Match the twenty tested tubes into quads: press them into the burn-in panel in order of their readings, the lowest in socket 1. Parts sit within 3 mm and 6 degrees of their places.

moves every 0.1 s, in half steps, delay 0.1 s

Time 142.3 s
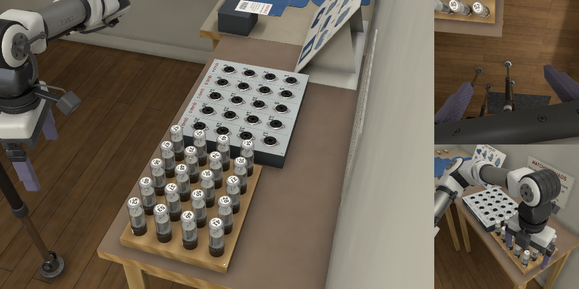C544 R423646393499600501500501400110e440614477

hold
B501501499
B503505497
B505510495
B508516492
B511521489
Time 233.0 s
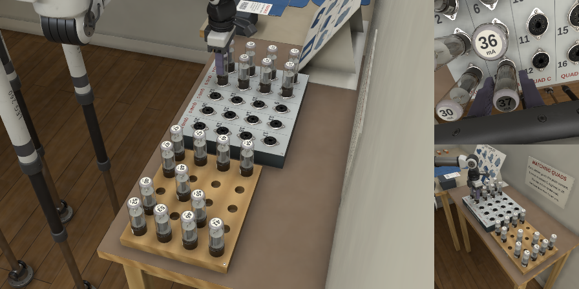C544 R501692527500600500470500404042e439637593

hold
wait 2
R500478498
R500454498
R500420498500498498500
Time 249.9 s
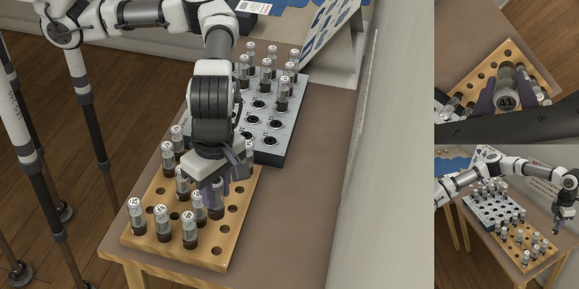C544 R496668393500600500429500430029e494622482

R532474609500486500500
R532494617502486500500
R532500619502486500500
R532504619502484502500
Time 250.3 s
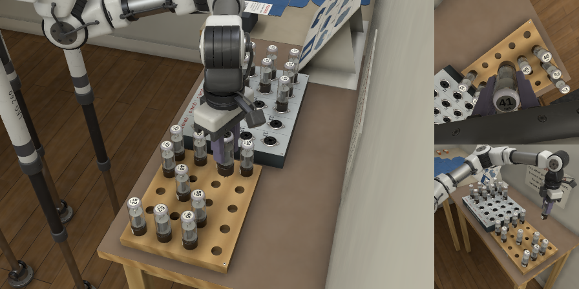C544 R502660413501600500436500423029e497619502

R534504620502484502500
R534504618502484502500
R534502618500484500500
R534502620500482500500e469488608
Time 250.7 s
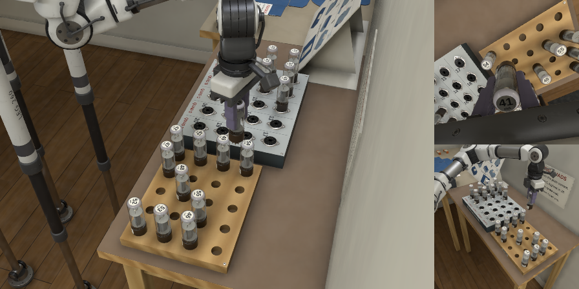C544 R508661437500600500444500417029e496621524

R534500620500482500500e459478607
R534500620502484500500e457484598
R532502619502486500500e456498592
R532502617502486500500e454508587
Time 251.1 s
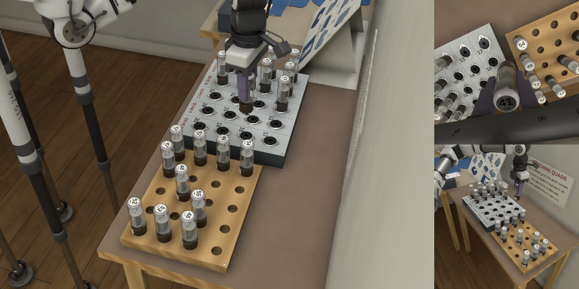C544 R514661461500600500455500411029e488619546

R534502618500486500500
R534510618500486500500
R533524615502488500500
R527548600502490500500
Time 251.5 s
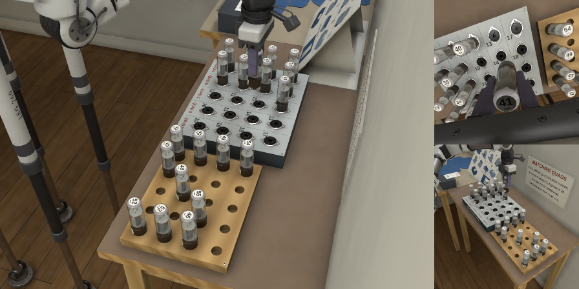C544 R520662485500600499463499407029e478621562

R522568583502490500500
R513574551
R506564523
R501540504
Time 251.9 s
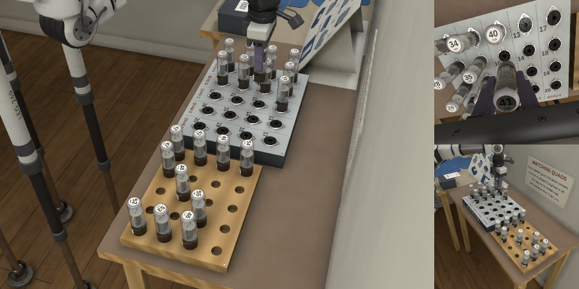C544 R524673501500600500470500405029e471629572

R502516500
hold
R500500498
hold
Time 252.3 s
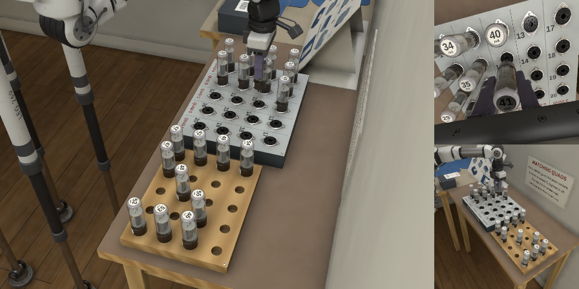C544 R525679502500600500470500405029e471631573

hold
hold
R502518500
R504536501
R504550501
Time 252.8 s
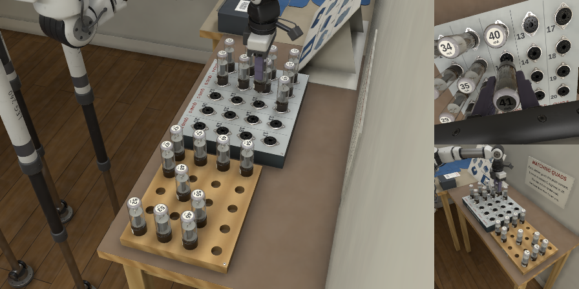C544 R525681502500600500470500405029e471632573

R502546500
R500534500
R498522500
R500516502
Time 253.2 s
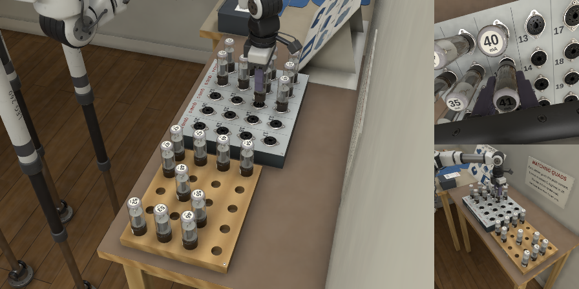C544 R525689502500600500470500405029e471636573

R500514500
R500508500
hold
hold
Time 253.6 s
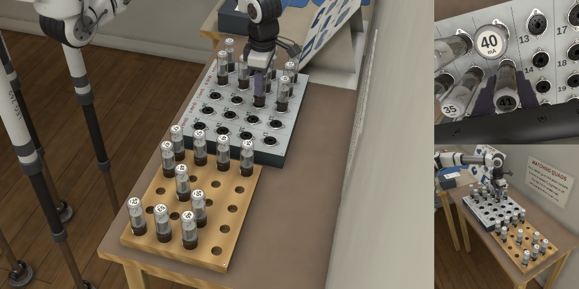C544 R525691502500600500470500405029e471637574

R500510500
R500522500
R500524500
R500522500
R502524500
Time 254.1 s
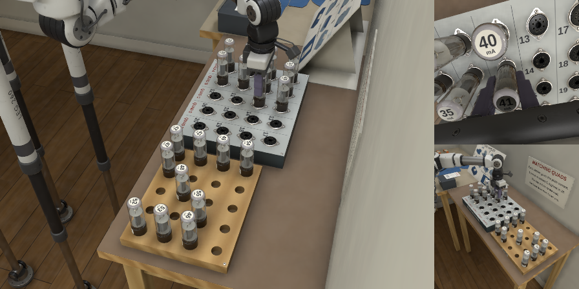C544 R525693502501600500470500405030e471638574

R502522500
R502510500
R502498500
R500494500
hold
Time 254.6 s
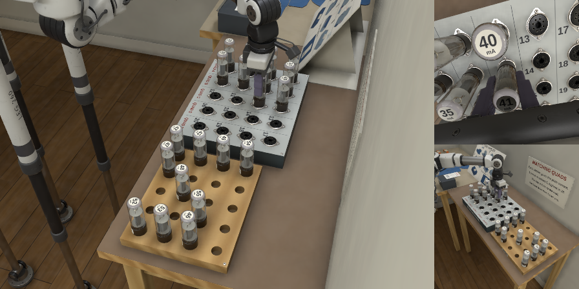C544 R525693502500600500470500405029e471638574

hold
R502498500500500500513
R502500500
hold
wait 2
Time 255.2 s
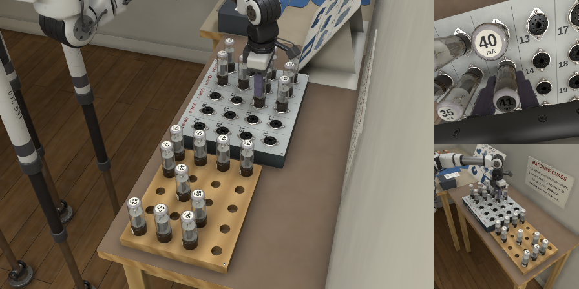C544 R525693502500600500470500405036e471638574

hold
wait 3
R500480500
R500454500
R500422498
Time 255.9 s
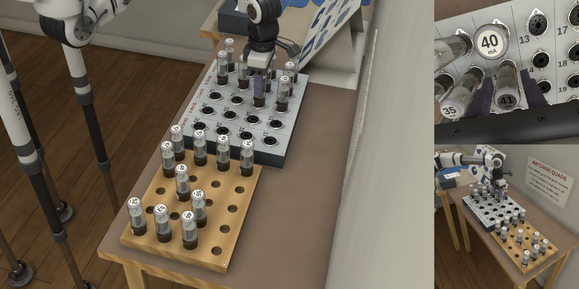C544 R525690502500600500470500405042e471638574

R495404495500504500500
R475404479500508502500
R452422461500510502500
R429458443500512500500
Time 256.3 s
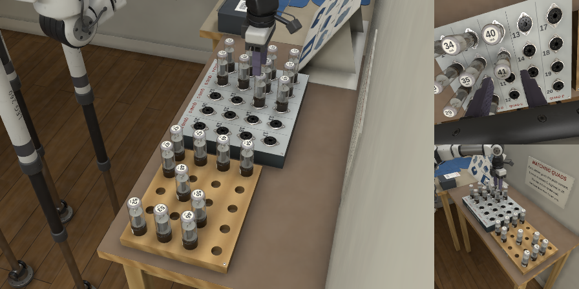C544 R523673499500600500467500406042e471629573

R416490435500514500500
R411512430500516502500
R411518428500516502500
R409520427500516502500
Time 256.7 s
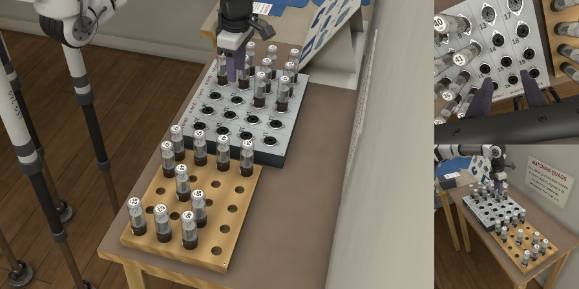C544 R506670486500600500457500410042e473625570

R409522429500516502500
R409522429500516502500
R411524430500516502500
R412526432500514500500
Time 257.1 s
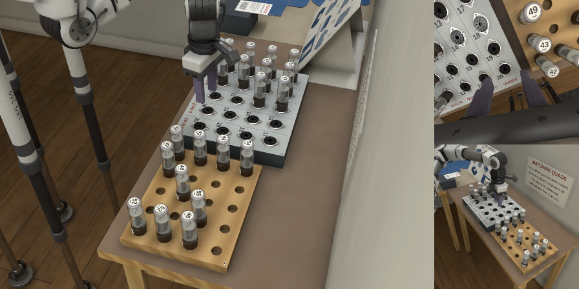C544 R489674472500600500448500415042e479625562

R416528437500512500500
R436532450498508502500
R459532468498504502500
R482522485
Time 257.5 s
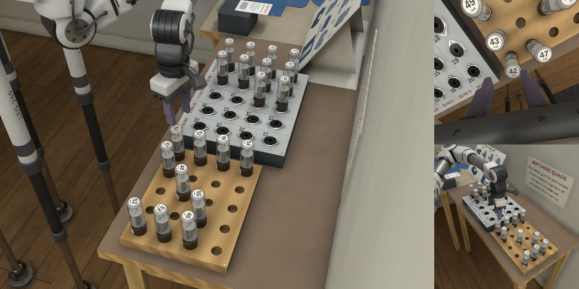C544 R474680460500600500442500419042e487624550

R495510495
hold
R500502500
hold
hold
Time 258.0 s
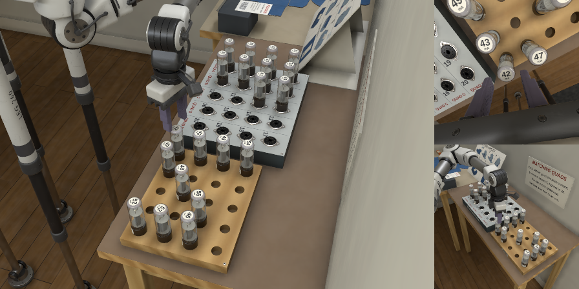C544 R473683459500600500441500419042e489625548

hold
R502518500
R502538500
R502556502
R502562502
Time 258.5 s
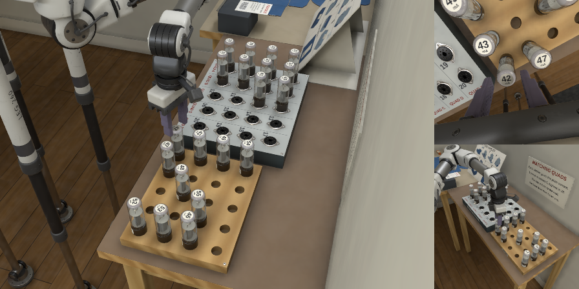C544 R473687459500600500441500419042e489627548

R500560502
R500550500500502500479
R500530500
R500514500
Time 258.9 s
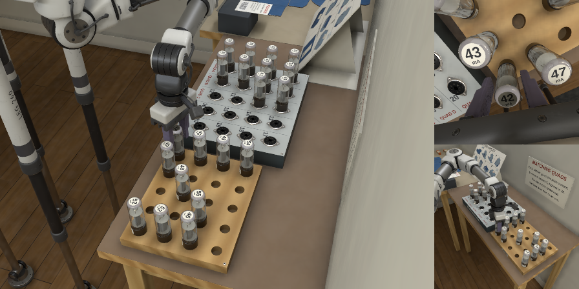C544 R473699459500600500441500419042e490632548

hold
hold
hold
hold
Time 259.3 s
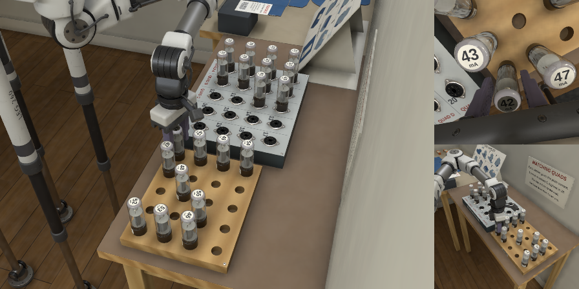C544 R473699459500600500441500419042e490633548

hold
hold
hold
R500480500
R502454500
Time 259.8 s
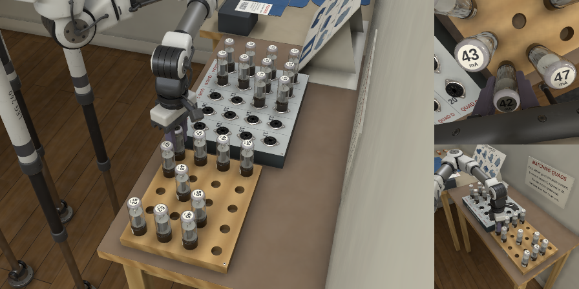C544 R473699459500600500441500419030e490633548

R505424505500498500500
R513410517500496500500
R533420542500492500500
R555442566502488500500
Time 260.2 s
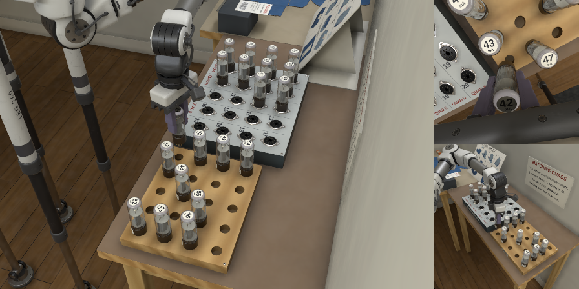C544 R475684461500600499442500418029e488627550

R569464583502484500500
R572474588500482500500
R572480588500480500500
R572482588500478500500
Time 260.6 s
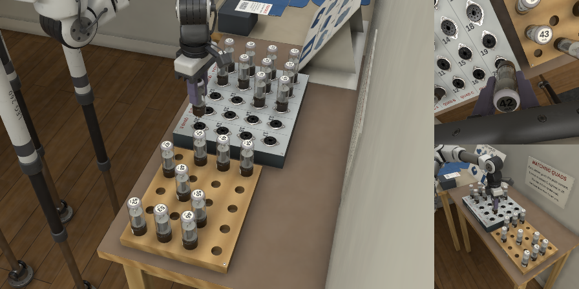C544 R488677478500600499451499413029e477626565

R574484590502478498500
R574486590502480498500
R572492590502482498500
R567502583500486500500
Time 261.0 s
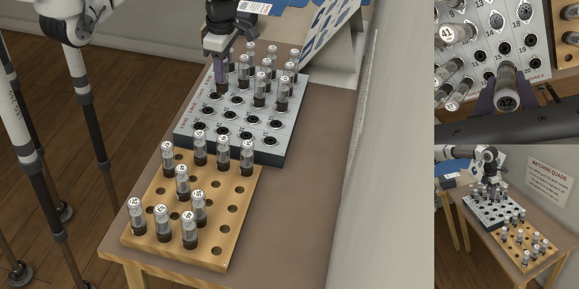C544 R502674496500600500465500407029e467628576

R548518561500490500500
R528530535
R512526512
R504514503
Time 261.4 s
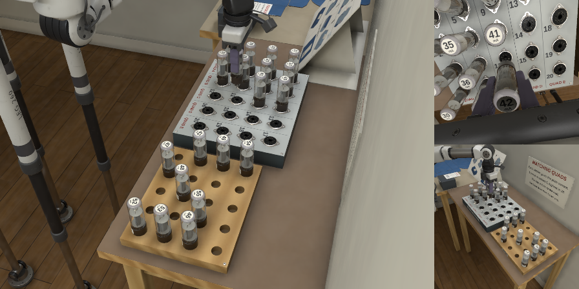C544 R510678507499600500470499405029e461631581

R500504500
hold
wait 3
R500518498
R500536498
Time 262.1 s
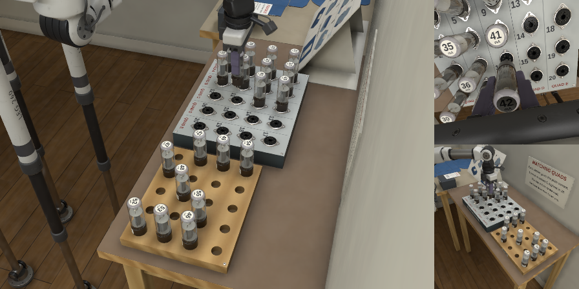C544 R510679507500600500470500405029e461632581

R498548498
R498546500
R500534502
R500522502
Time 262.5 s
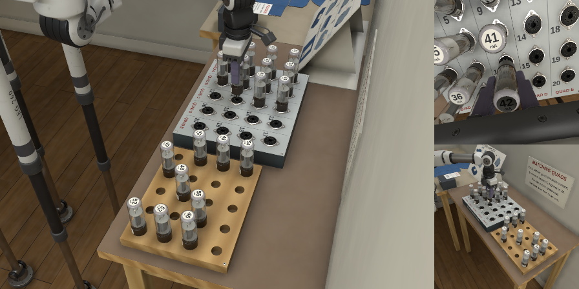C544 R510687506500600500470500405029e461636582

R500514500
R500514500
hold
R500504500
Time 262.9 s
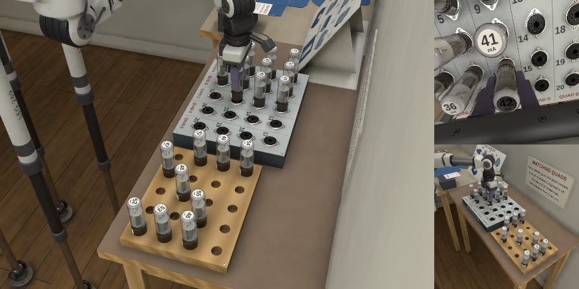C544 R510691506500600500470500405029e461638582

hold
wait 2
R500510500
R500520500
R500522500
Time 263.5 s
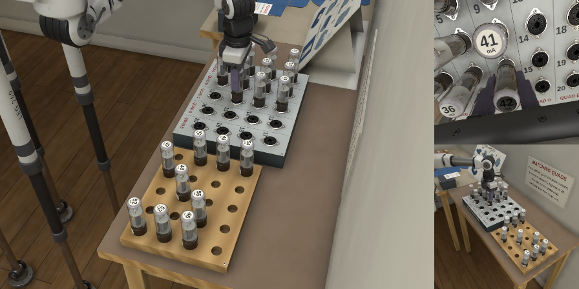C544 R510692506500600500470500405029e461638582

R500520500
R500522500
hold
R500508500500500500490
R500496500
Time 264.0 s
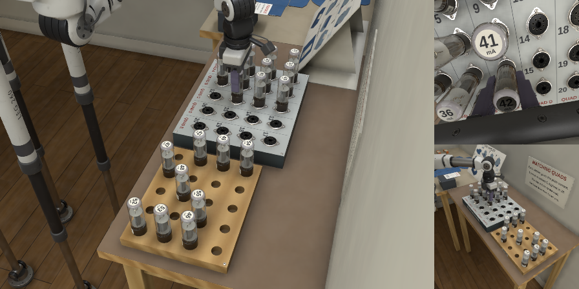C544 R510693507500600500470499405029e461639582

R500494500
hold
hold
hold
hold
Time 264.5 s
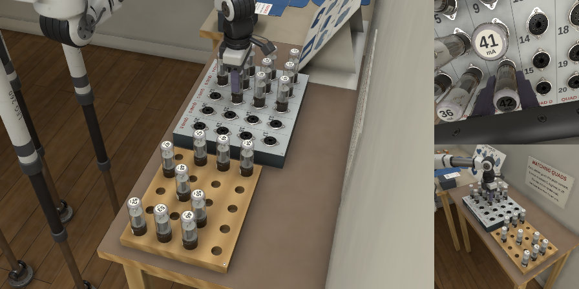C544 R510693507500600500470499405029e461639582

R500496500500500500513
R500498500
R500500500
hold
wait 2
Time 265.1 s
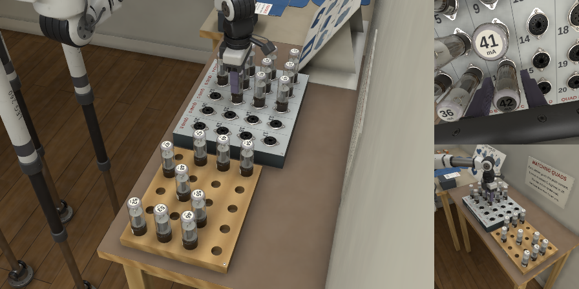C544 R510693506500600500470499405042e461639582

R498500500
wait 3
R500478500
R500452498
R500418498500502498500
R499400494500504500500
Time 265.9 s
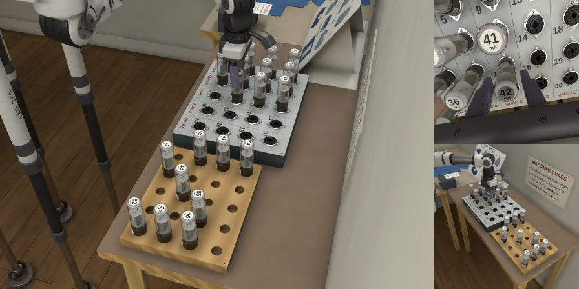C544 R510687506500600499470499405042e461636582

R488400474500508500500
R475420445500512500500
R459458418500516500500
R452494400500518502500
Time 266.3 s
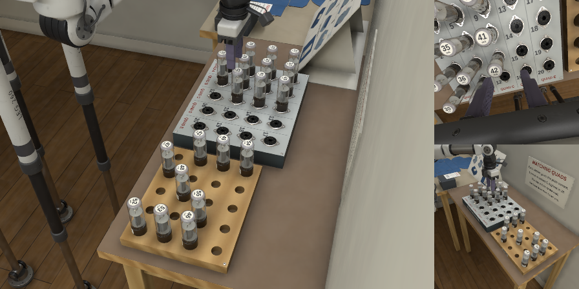C544 R507669500501600500464500407042e464626578

R449518394500518502500
R449526394500518500500
R449528396500518500500
R449530396500518500500
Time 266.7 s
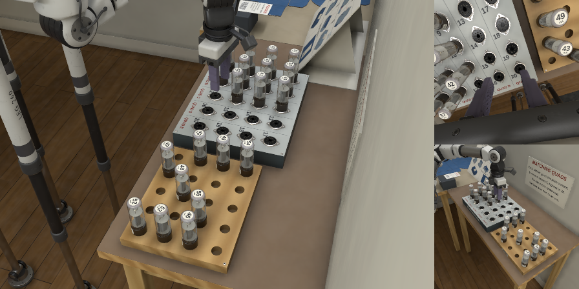C544 R498672479500600500453500412042e475624567

R451534398500516500500
R454536405498514500500
R464536427498510500500
R476534453498506502500
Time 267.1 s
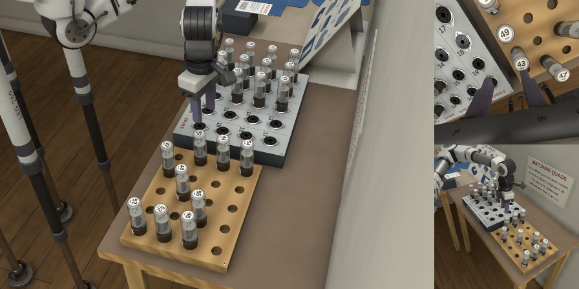C544 R489678459500600500443500418042e487624550

R490526478
hold
R500504500
hold
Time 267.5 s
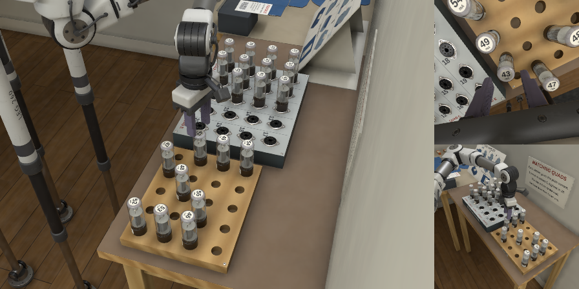C544 R486683454500600500442500418042e490626545

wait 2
R502518500
R502538500
R502556500
R500560500
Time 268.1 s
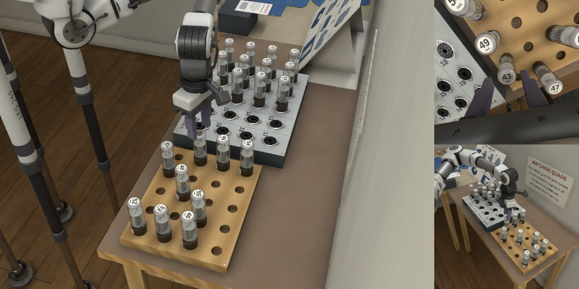C544 R487686455500600500442500418042e491628545

R500558502
R500550500500500500479
R500532500
R500514500
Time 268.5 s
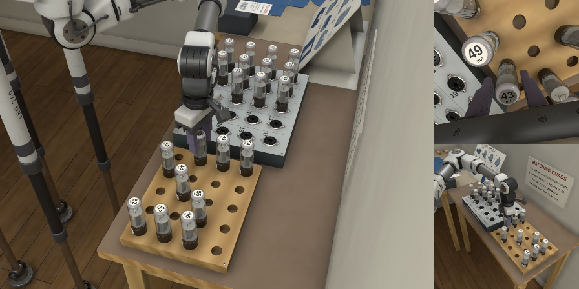C544 R487698455499600500442500418042e492633545

hold
hold
hold
hold
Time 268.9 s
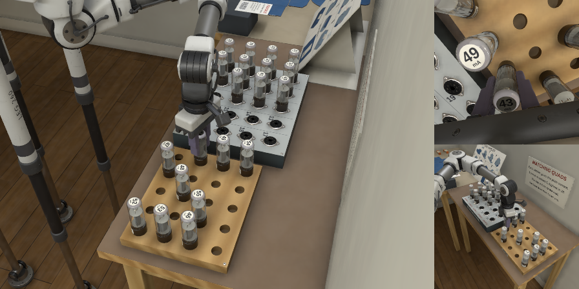C544 R487699455500600500442500418030e492634545

hold
R500480500
R500458500
R501428506
R503412517500498500500
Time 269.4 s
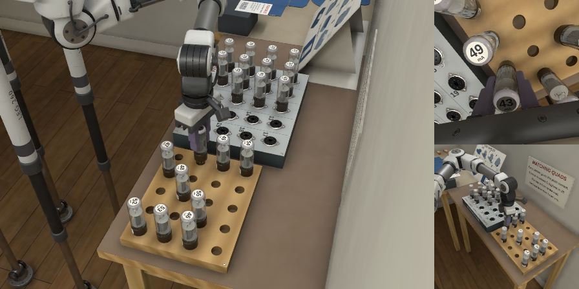C544 R487694455500600500442500418029e491632545

R508418548500494500500
R513440577502490500500
R517460600500484500500
R520472605500482500500
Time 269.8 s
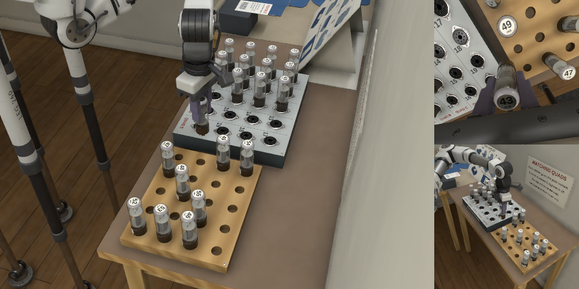C544 R489679466500600500446500416029e485625554

R520480609502480500500
R520482609502478500500
R520484609502478500500
R520486609500480500500
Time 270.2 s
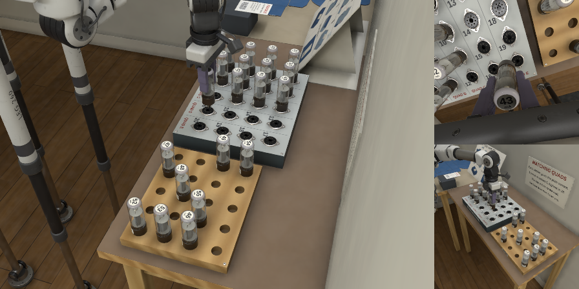C544 R492675487500600500459500409029e471626572

R520494607500482500500
R519502601502486500500
R514518573502492500500
R509530542502496500500
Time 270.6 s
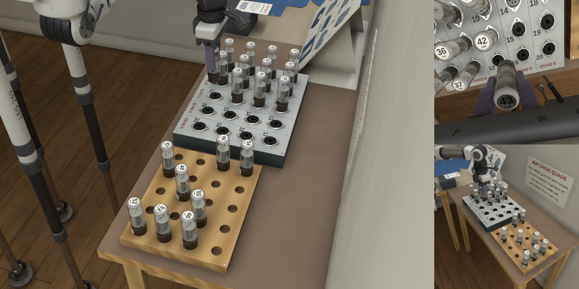C544 R495674508500600500469500405029e454629585

R504526515
R501514504
hold
hold
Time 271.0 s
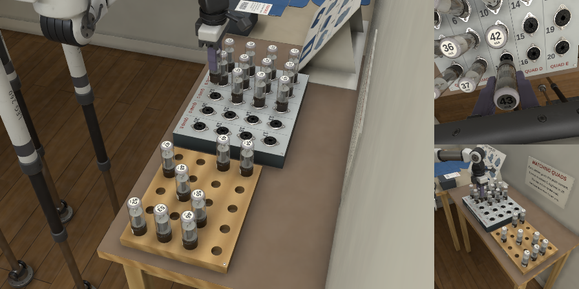C544 R496679511500600500470500404029e450632588

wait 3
R500516500
R500534502
R498544502
R498542500
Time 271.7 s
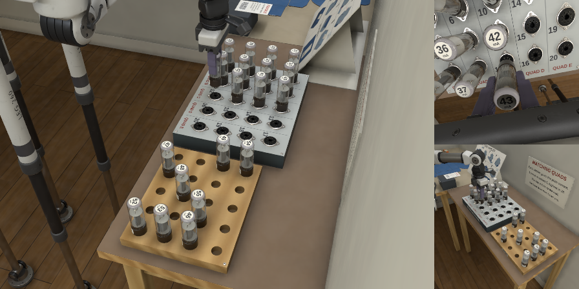C544 R496683511500600500470500404029e450634588

R500530500
R500522500
R500514500
R500514502
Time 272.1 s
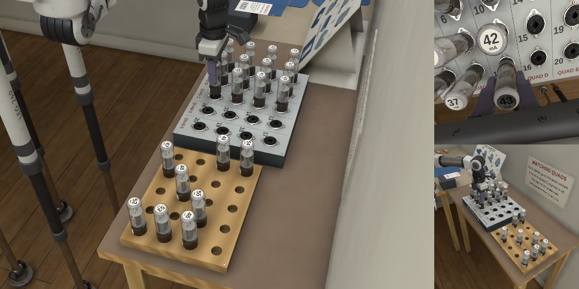C544 R496689511500600500470500404029e450637589

hold
R500504500
hold
hold
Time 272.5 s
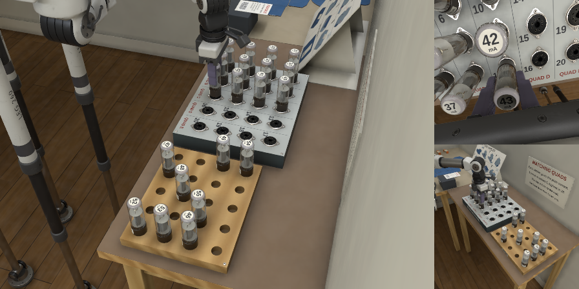C544 R496690511500600500470500404029e450638589

hold
R500510500
R500520500
R500522500
R500522500
